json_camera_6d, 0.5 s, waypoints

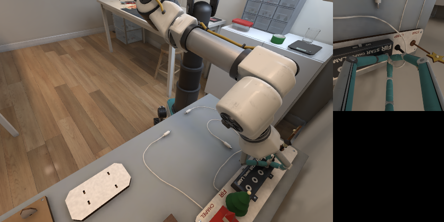R 293 149 470, 54 53 65, 82 -49 -29, 7, tips 0 -8 197, 7 7 198, -8 8 198. Base. Camera 473, 5 -72 -70
{"arm": {"position": [0.293, 0.149, 0.470], "rotation": [-0.166, -0.691, 0.703, 0.824, -0.489, -0.286], "gripper": 0.007, "thumb": [0.000, -0.008, 0.197], "index": [0.007, 0.007, 0.198], "middle": [-0.008, 0.008, 0.198]}, "base": [0.000, 0.000, 0.000]}

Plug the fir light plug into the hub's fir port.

{"arm": {"position": [0.293, 0.153, 0.476], "rotation": [-0.037, -0.698, 0.715, 0.840, -0.409, -0.356], "gripper": 0.039, "thumb": [0.000, 0.015, 0.187], "index": [-0.027, -0.016, 0.179], "middle": [0.026, -0.015, 0.179]}, "base": [0.000, 0.000, 0.000]}
